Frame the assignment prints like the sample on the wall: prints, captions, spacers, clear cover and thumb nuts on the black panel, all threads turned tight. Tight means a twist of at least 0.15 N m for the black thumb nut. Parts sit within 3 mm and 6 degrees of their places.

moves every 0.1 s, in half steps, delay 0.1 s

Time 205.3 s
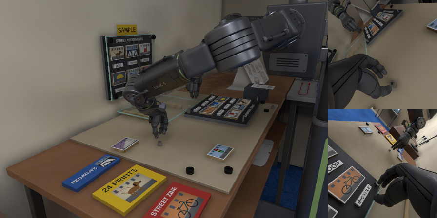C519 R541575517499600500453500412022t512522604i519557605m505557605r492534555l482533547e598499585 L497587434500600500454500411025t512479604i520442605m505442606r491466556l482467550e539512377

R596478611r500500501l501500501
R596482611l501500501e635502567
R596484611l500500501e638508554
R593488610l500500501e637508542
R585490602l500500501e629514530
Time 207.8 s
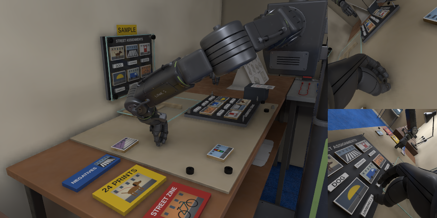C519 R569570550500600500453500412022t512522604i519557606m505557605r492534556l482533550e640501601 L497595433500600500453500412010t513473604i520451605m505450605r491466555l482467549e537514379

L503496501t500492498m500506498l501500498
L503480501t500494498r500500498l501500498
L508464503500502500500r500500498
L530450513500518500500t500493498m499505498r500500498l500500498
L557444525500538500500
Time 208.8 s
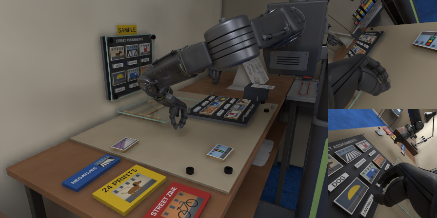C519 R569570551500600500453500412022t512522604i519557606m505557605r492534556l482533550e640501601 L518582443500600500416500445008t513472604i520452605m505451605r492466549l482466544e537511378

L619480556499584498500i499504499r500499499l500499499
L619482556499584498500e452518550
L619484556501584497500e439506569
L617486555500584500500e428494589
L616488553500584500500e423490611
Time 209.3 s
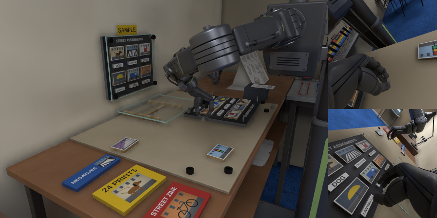C519 R569570551500600500453500412022t512522604i519557606m505557605r492534556l482533550e641501601 L541579455500600500400500501008t513472604i520452605m505451605r492465548l482465543e528515388

L618490552499584498500e419486633
L618492552499586498500e419478661
L620494552499586498500e427468695
L617498551500584500500e445454724
L611502547500578500500e470452732
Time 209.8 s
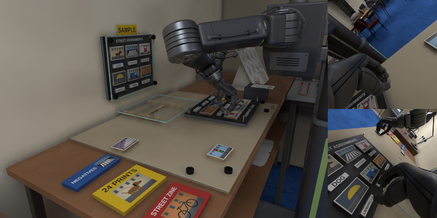C519 R569570551500600500453500412022t512522604i519557606m505557605r492534556l482533550e641501601 L565577466500600500418500557008t513472604i520452605m505451605r492465548l482465543e513510422

L600508543500570500500e501456727
L583516533499558498500e521470692
L563522524499544498500e525492644
L539518513499528498500e521502585
hold
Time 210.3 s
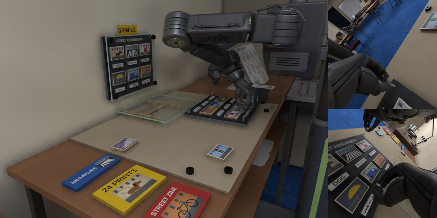C519 R569570551500600500453500412022t512522604i519557606m505557605r492534556l482533550e641501601 L580580473500600499445500584008t513472604i520452605m505451605r492465548l482465543e515505458

hold
Lt500494498i499502499m500505498r500499499
hold
hold
Lt500493498
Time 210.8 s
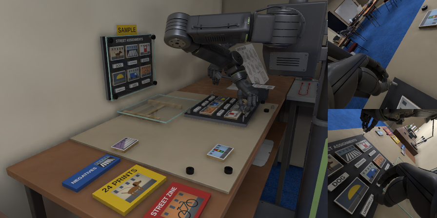C519 R569570551500600500453500412022t512522604i519557606m505557605r492534556l482533550e641501601 L581581473500600500447500585009t513473604i519452605m506451605r492464547l482465543e516505460

hold
L500500496
hold
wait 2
L498510495
L495518494
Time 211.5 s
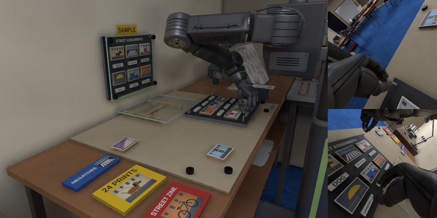C519 R569570551500600500453500412022t512522604i519557606m505557605r492534556l482533550e641501601 L581581473500600500447500585009t513473604i519452605m506451605r492464547l482465543e515505459

L495522494
L498520496
L501514497
hold
L501502497
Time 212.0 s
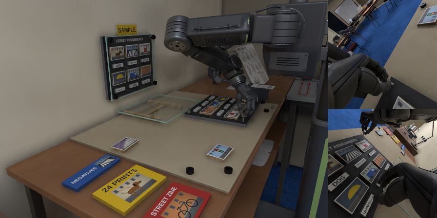C519 R569570551500600500453500412022t512522604i519557606m505557605r492534556l482533550e641501601 L580585473500600500447501585009t513473604i519452605m506451605r492464547l482465543e515508459

hold
hold
R498470514 L501514497
R493442534e517480499 L501528497
R488426560e522478499 L501532497
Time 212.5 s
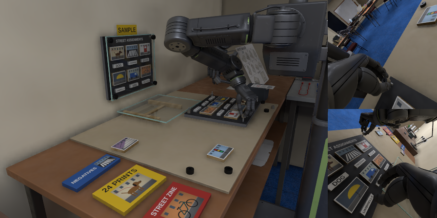C519 R568567553500600500453500412022t512522604i519557606m505557605r492534556l482533550e642500601 L580587473500600499447501585009t513473604i519452605m506451605r492464547l482465543e516509459

R484424582e522482499 L501526497t500494499i500501500m499503499
R480430597e513486499 L501516497t500498500m500501500
R480440603e508486499 Lt500501500i500499500m500499500
R482448596 Li500499500m501499500
R484460582 Lt500502500i500498500m500498500
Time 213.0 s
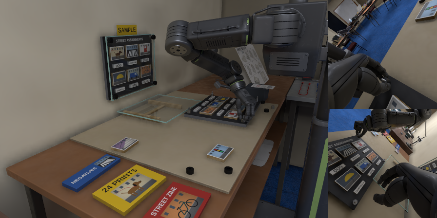C519 R565554572500600499453499412022t512522604i519557606m505557605r492534556l482533550e645497601 L580590472500600499447501585012t513474605i520451605m506450606r492464547l482465543e516512460

R489472553 Lt500502500i500497500m500497500
R493486527 L501496497t500505500i500495500m500493500r500501501l500500501
L501472497t500503500i500495501
L505450502500498500500t500501500m500498500r500502505l500502504
L522444521500486500500t500502500i500496500m500498500r500501504l500501503e503466512
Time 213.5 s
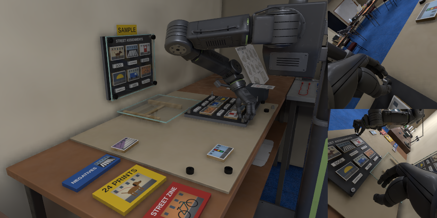C519 R563550579500600499453500412022t512522604i519557606m505557605r492534556l482533550e644496601 L580587473500600500447500585022t512478605i520445606m506443606r492465549l482466544e516510459

L546452543500474500500l501501505
L566470565500462500500r500499503
L578484577500456500500l501501502
L584494581502452499500i500499500r500500502l500500501
L586498580502450499500r500500502l500500501e536520565
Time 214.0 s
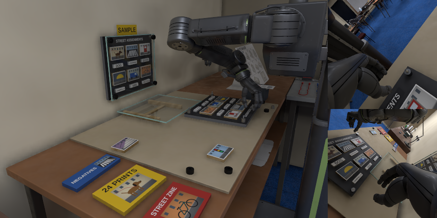C519 R563550579500600500453500412022t512522604i519557606m505557605r492534556l482533550e644496601 L592581485500600499428500570025t512480605i520442605m506442606r492465554l482467549e519509469

L585500582502450499500l500500501e538518564
L585502582502450499500r500501501e539514563
L586506584502450499500
L587508582502450499500e543542551
L587510582502450499500e544572539
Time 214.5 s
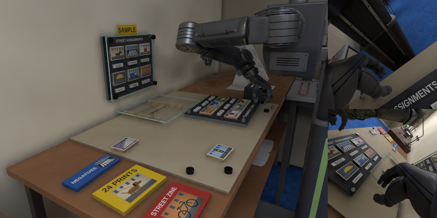C519 R563550579500600500453500412022t512522604i519557606m505557605r492534556l482533550e644496601 L609581502499600499409499541026t512480605i520442605m506442606r492466555l482467550e528513482

L587510582502450499500e548596529
L586512584504450498500e554608522
L585516582504450498500e565612519
L578522577502454499500e568610511
L569526566502458499500e568600505
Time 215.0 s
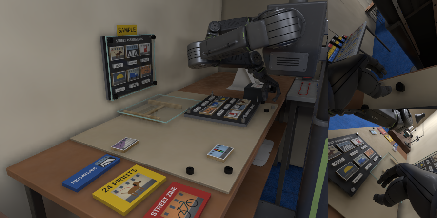C519 R563550579500600500453500412022t512522604i519557606m505557605r492534556l482533550e644496601 L626584519500600499400500509026t512480605i520442605m506442606r492466555l482467550e540533488

L546520545502472499500e550572499
L526514523
hold
hold
L501500497
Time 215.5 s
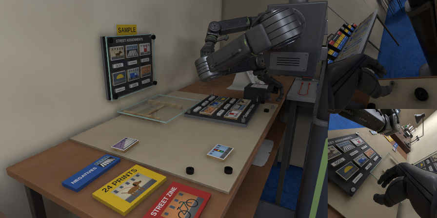C519 R563550579500600500453500412022t512522604i519557606m505557605r492534556l482533550e644496601 L632587525500600499400500497026t512480605i520442605m506442606r492466555l482467550e546542488

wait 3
R500498496
hold
hold
R500498496 L500522496e505524487
L499542494500498500500e511544475
L499548494e516552471
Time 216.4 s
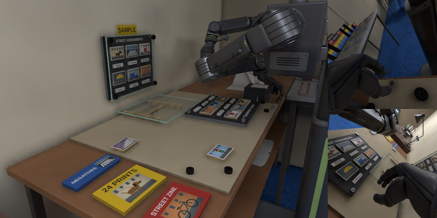C519 R563550579500600500453500412022t512522604i519557606m505557605r492534556l482533550e644496601 L632590524500600500400500497026t512480605i520442605m506442606r492466555l482467550e547545486

L500538496e515542476
L498524496e511526484
hold
hold
Lt500497500i500502500m500504499
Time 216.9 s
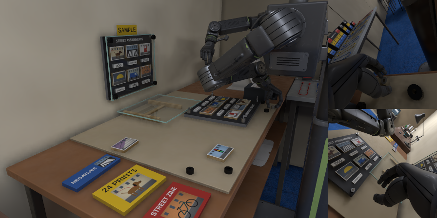C519 R563550579500600500453500412022t512522604i519557606m505557605r492534556l482533550e644496601 L632595524500600500400500496026t512480605i520442605m506442606r492466555l482467550e549551483

Lt500495500i500504500m500506499
L501498497t500495500i500504500
Lt500495500i500504500m500505500
Lt500495500i500504500m500504500
Lt500496500i500504500m500504500
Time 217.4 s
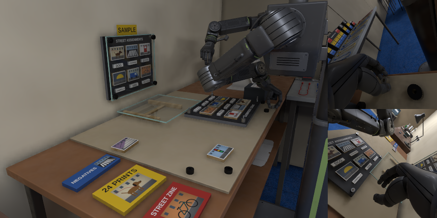C519 R563550579500600500453500412022t512522604i519557606m505557605r492534556l482533550e644496601 L632595524500600500400500496013t513474605i520447605m506449605r492466555l482467550e549551483

Lt500500499i500505500m499500500
Lt500498499i500501500m499501499
Lt500493498i500501499m499503498
Lt501489498i499502499m500505499r500500498l500500498
L501496497t500494499i500501500m500503500
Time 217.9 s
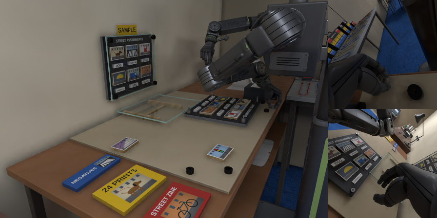C519 R563550579500600500453500412022t512522604i519557606m505557605r492534556l482533550e644496601 L632595524500600500400500496010t513472604i520450605m505449605r492466555l482467550e549551483

L501482497i500502500m500504499r500500497e504506498
L500464500t500494498i500503499m500505498l501500498e508514494
L491442509t500493498i499504498r500500498e507510497
L479428522r500500498l501500498e501494506
L461426540i499502499r500500498l500500498e484460523
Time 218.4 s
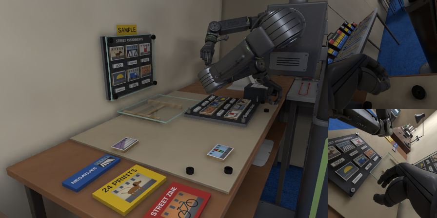C519 R563550579500600500453500412022t512522604i519557606m505557605r492534556l482533550e644496601 L631587526500600500400500496009t513472604i520450605m505450606r492466551l483467547e549552482

L448434554t500491497i499503499m500506497r500500498e474440529
L442452561t500493498i500502500m500505498r499500498l500500498e471436528
L446474559r499499498l500499498e479450522
L458498547i500503499
L470516531t499492498
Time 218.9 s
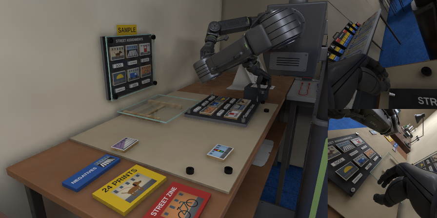C519 R563550579500600500453500412022t512522604i519557606m505557605r492534556l482533550e644496601 L620579537500600499400500496009t513471604i520450605m505450606r491466548l482466544e545542487

L483518516m500506497r500499499l500499499
Lt499493498m500505498
L498506501r500499499
Lr500499500
hold
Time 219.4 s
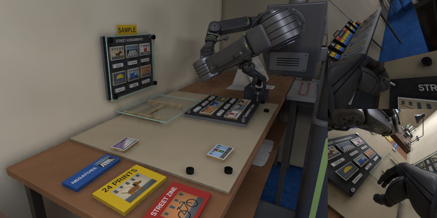C519 R563550579500600500453500412022t512522604i519557606m505557605r492534556l482533550e644496601 L618581540500600500400500496009t513472605i520450605m506450605r492465547l482465543e545542487

hold
L501506497
L501514497
L501518497
L501518497
L501512497
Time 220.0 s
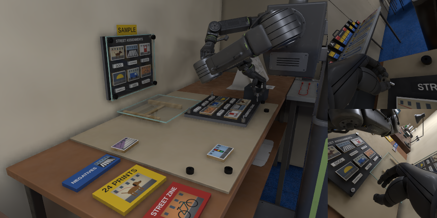C519 R563550579500600500453500412022t512522604i519557606m505557605r492534556l482533550e644496601 L618584540500600500400500496009t513472605i520450605m506450605r492464547l482465543e546543487

hold
hold
hold
R486506493507526497500t500502500i500498500m500497500 L500516496
R469514490514554492500t501504499i500497499m500497499r500500499 L500532496
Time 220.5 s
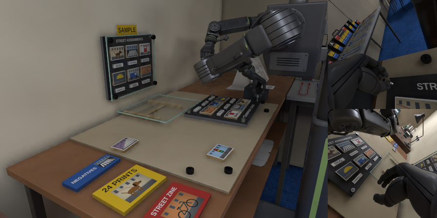C519 R562551579501600500451501413022t512522604i519557606m505557605r492534556l482533550e644496601 L618585540500600500400500496009t513472605i520450605m506450605r492464547l482465543e546544486

R456520485518574486500t500501500i500498500m500498500r500500499 L500536496
R451522483517582484500t500503499i500497499m500498499e459462492 L501528497t500494498i499501500m500504498
R449522484516584482500t500499500i501500500m500500501r500500501 L501516497t500498500i500501500m500501500
R448522486514584483500r500500501 Lt500501500i500499500m500499500
R448522486513584479500t500499501m500501500 Lt500501500i500499500m500499500
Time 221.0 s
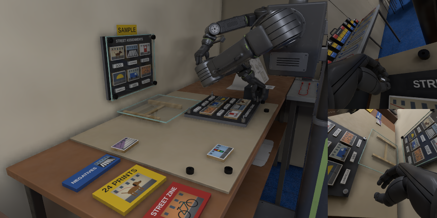C519 R553555577516598507414518452017t513524604i520554605m505555606r492534556l482533550e636489599 L618591539500600500400500496011t513473605i520450605m506449606r492464547l482465543e547546485

R447522489510586478500e416476479 Lt500502500i500498500m500498500
R447524489507586477500e410484475 Lt500502500i500497500m500497500
R448524491505586476500e407488469 L499494498t500505500i500495500m500494500r500500501l500500501
R449526490502586475500e407490465 L501472497m500496500r500501504l501502502
R450526492498586477500e408496460 L496448495501496502500t500501500i500500501m500499500r500501503l500502504
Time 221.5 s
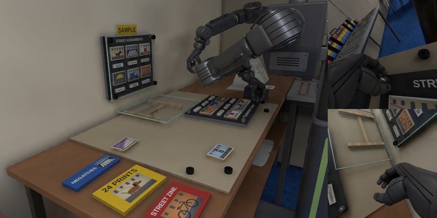C519 R543560575535594496407535508018t512524605i520554605m505555605r492534556l482533550e618485594 L618590539500600500400500496021t512477605i520445605m506444606r492465549l482466544e547546486

R450526492496586477500 L476436486501478506500m500502500r500501505l500501503
R450528492493584479500 L452440476500454509500t500498500i500501500r500501504l500500502
R452528491488584479500 L429452468498434514500r500501504l500500501
R452528491487584480500 L416466463496422515500r500500502l500500501
R455528492484584483500e436534465 L410476461492418517500l500500501
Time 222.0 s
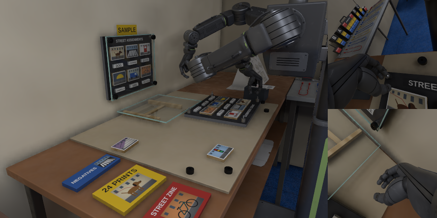C519 R533566573539586467434551555018t512524605i520554605m505555605r492534556l482533550e602488586 L608579535493600498406493466018t512476605i520445605m506445606r492466555l482467547e536540479

R457530493482584484500 L408482460491414515500r500500501l501500501e436458441
R459532492481584487500 L408486460489414514500l501500501e434438446
R459532492480584489500 L408490460488414512500l500500501e439426451
R459534492479584492500 L408492462485414511500l500500502e445418457
R459536492476586495500 L407492463484414509500e452408460
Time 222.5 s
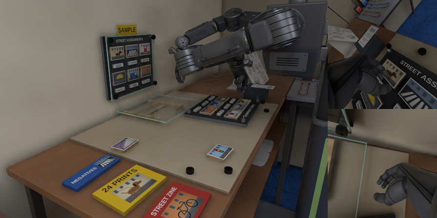C519 R524572571518576438479565573018t512524605i520554605m505555605r492534556l482533550e593496581 L589576527489598484443481420018t512476605i520445605m506445606r492466556l482467549e523529468

R461540491475586498500 L405492464482414508500e457402462
R464542492476584500500 L404494462481414506500e466408463
R465550491477580504500 L404494462480414505500e470418457
R469554490480572505500 L404496462481414502500e476422456
R479542492486550504500 L404498462482414499500e480426456
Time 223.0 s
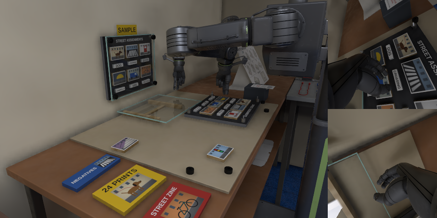C519 R514581569478564427519576562018t512524605i520554605m505555605r492534556l482533550e590506579 L570575519500595468498468405018t512476605i520445605m506445606r492466556l482467550e516512460

L401498461481414497500e485436452
L401498461483414497500e487454447
L401498459482414495500e488452444
L402500458483414492500e491464445
L402500456484414489500
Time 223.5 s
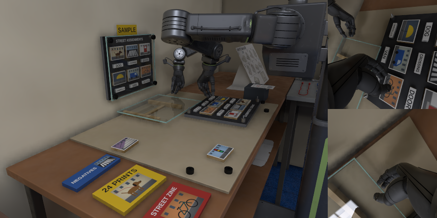C519 R513584568469562428525579557018t512524605i520554605m505555605r492534556l482533550e590508579 L550575512525590464550456425018t512476605i520445605m506445606r492466556l482467550e513500449

L402502456486414489500
L402504456488414488500
L402504456489416485500
L403504454491416484500
L403504454494416483500
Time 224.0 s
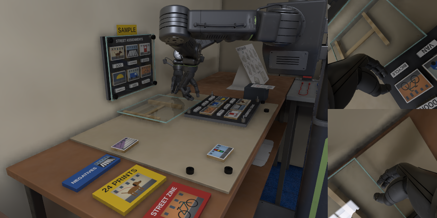C519 R512584568469562428525578557018t512524605i520554605m505555605r492534556l482533550e590508578 L531576503552583480577444470018t512476605i520445605m506445606r492466556l482467550e512501434

L404504453497414484500e504510437
L406506452499414483500e506510440
L406508452499414483500e508508444
L406508452502416484500
L406510452503416483500
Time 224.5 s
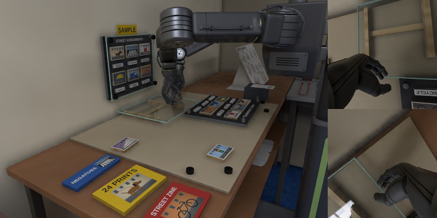C519 R512585568469562428525578557018t512524605i520554605m505555605r492534556l482533550e590508579 L511577495564575515573434517018t512476605i520445605m506445606r492466556l482467550e513503421

L408512451506416484500
L411514452509414485500
L413516452511414486500
L413520453512414488500
L420528455513420490500
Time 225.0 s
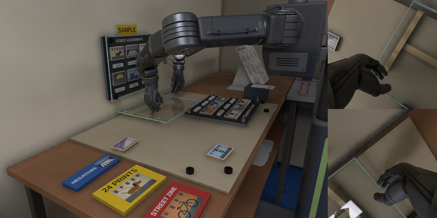C519 R512584568469562428525578557018t512524605i520554605m505555605r492534556l482533550e590508579 L492580487551566555544425549018t512476605i520445605m506445606r492466556l482467550e515508411

L430534461512430492500
L453526473507452497500
L476514486
hold
hold
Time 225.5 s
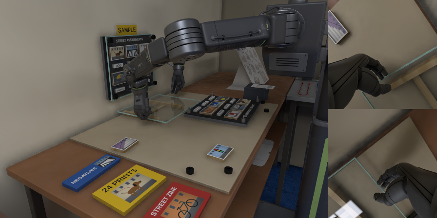C519 R512584568469562428525578557018t512524605i520554605m505555605r492534556l482533550e590508579 L482585483532561572524421556018t512476605i520445605m506445606r492466556l482467550e517511408

hold
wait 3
R505498502 L505496502
hold
L503498503
hold
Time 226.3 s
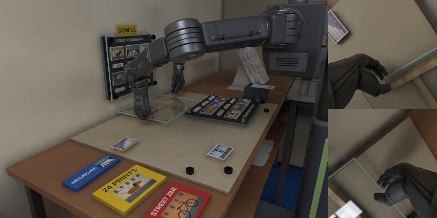C519 R513584568469562428525578557018t512524605i520554605m505555605r492534556l482533550e590508579 L482585483532562572524421557018t512476605i520445605m506445606r492466556l482467550e517511408

hold
L503498501
R502502499 L503500501
R504518498 L502516499
R504536500499502503500 L501534497
R504540500 L501540497
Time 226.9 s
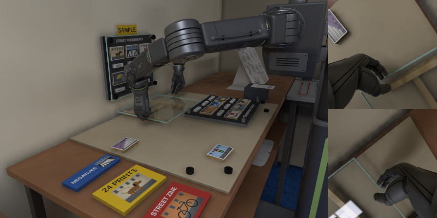C519 R513587568469562428525579557018t512524605i520554605m505555605r492534556l482533550e590510579 L482587483532562572524421557018t512476605i520445605m506445606r492466556l482467550e517512408

R504534498 L503534501
R498520490500500500500 L509520509
R491510480 L515510519501500502500
R486502473 L520502526
R485500472 L521498528
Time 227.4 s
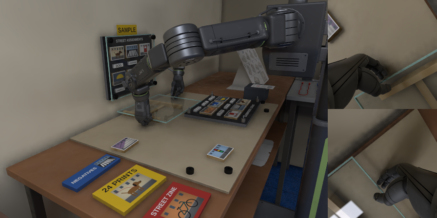C519 R511591566469562428525579556018t512524605i520554605m505555605r492534556l482533550e588513576 L483592485532561572525421556018t512476605i520445605m506445606r492466556l482467550e516514410

R490500478 L516500521
hold
R500500496
hold
Rt500503500i499498500m500498500 Lt500496500i500503500m500504500
Rt500505500i499495500m500496500 Lt500494500i500505500m500506500
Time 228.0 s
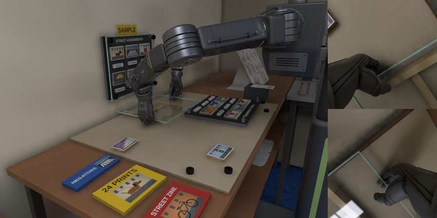C519 R510592563469562428525579556018t512524605i520555605m505555605r492534556l482533550e587514575 L485592488532561572525421556018t512476605i520445605m506446606r492466556l482467550e516514412

Rt500505500m500496500 Lt500494500m500506500
Rt500505500i500501500m500496500 Lt500494500i500505500m500506500
Rt500505500m500496500 Lt500494500i499500500
Rt500505500m500495500 Lt500494500i500499500m500501499
Rt500505500m500500499 Lt501492497i499506498m499505497
